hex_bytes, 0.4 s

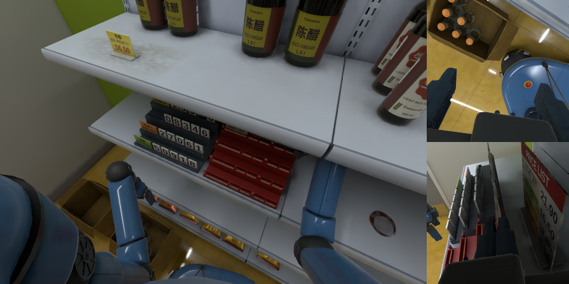R 147 449 442, -84 28 47, 49 0 87, 4. L -306 771 320, 0 100 0, 99 0 -15, 94. Base. Head 13 51. Camera 1556, 0 77 63, 100 0 0

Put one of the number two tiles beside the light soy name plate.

76180486080073D7FCFFF800800800800800800000800800800800800
